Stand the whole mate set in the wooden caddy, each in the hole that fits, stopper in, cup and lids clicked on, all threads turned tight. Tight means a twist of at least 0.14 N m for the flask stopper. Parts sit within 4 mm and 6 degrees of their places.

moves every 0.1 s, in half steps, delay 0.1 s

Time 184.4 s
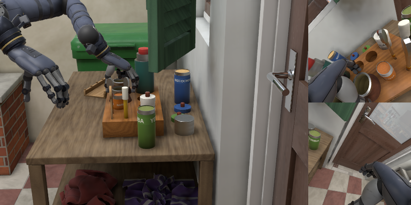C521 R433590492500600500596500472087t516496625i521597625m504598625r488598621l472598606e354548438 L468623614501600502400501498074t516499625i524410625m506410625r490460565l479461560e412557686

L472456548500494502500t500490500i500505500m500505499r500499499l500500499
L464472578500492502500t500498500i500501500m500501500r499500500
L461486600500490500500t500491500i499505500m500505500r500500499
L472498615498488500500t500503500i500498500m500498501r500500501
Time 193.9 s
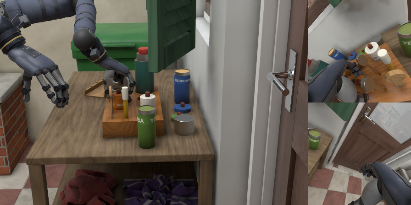C521 R433589492500600500596500472087t516496624i521597625m504598625r488598621l472598606e354548438 L468623594500600501404500472053t514489624i524422625m508421625r490458558l478459553e430555664

L500498500t501500500i500497500r500501504l500500503
L502486500t500507500i500491500m499492500r500500504l500500503
L505470503t500513500i500486500m499486500r500500502l500500502
L512448512500494500500r500501503e491472509
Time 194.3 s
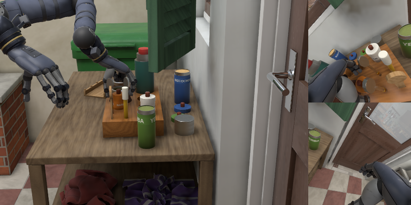C521 R433590492500600500596500472087t516496625i521597625m504598625r488598621l472598606e354548438 L469621594500600501404500472067t515494625i524412625m506412625r490459563l478460557e430554664

L523432523500490500500m500493500r500500502
L544428538500482500500i500498500r500500502l500500501
L562432554500476500500r500500501
L576440566500470500500
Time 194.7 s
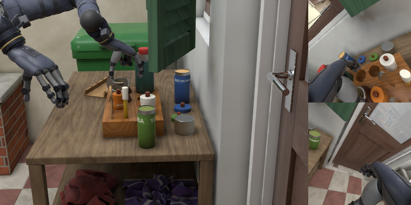C521 R433590492500600500596500472087t516496625i521597625m504598625r488598621l472598606e354548438 L476606601500600501408500462087t515504624i524402625m506403625r490459566l478460559e427549667

L583446573500468500500l501501501e494482503
L585456575500466500500e499486496
L587468577500464498500e506492487
L588488579500464498500e513502480
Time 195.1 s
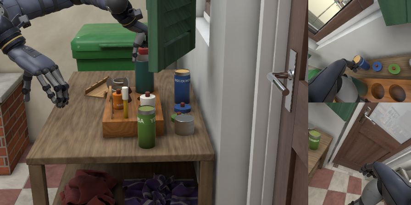C521 R433590492500600500596500472087t516496625i521597625m504598625r488598621l472598606e354548438 L494595617499600500420499440087t515504624i524402625m506402625r490460566l479461560e426545668

L590504578502466498500e518506471
L587526577502466498500e527514460
L583542573502466498500e530526453
L571554563502472498500e531530449
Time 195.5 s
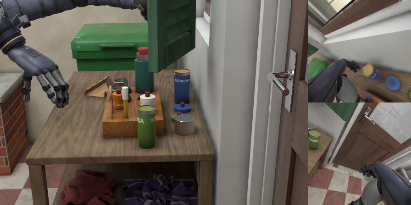C521 R433589492500600500596500472087t516496624i521597625m504598625r488598621l472598606e354548438 L513598635499600500438499421087t515504624i524402625m506402625r490460566l479461560e430546662

L559560550502478498500
L539552533502484498500
L523542517502492498500
L509526507
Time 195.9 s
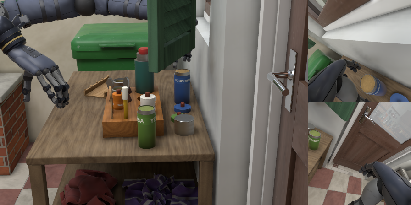C521 R433590492500600500596500472087t516496625i521597625m504598625r488598621l472598606e354548438 L525610645499600500452500413087t515504624i524402625m506402625r490460566l479461560e436555650

hold
hold
hold
L500510500500498500500t500495500i500505500m500505500
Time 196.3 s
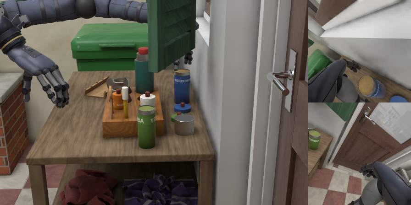C521 R433590492500600500596500472087t516496625i521597625m504598625r488598621l472598606e354548438 L525611645500600500451500413087t515504624i524402625m506402625r490460566l479461560e436555650

L500520500
L500528498t500495500i500505500m500505500
L500530498t500495500i500505500m500505500
L500528500t500495500i500506500m500505500
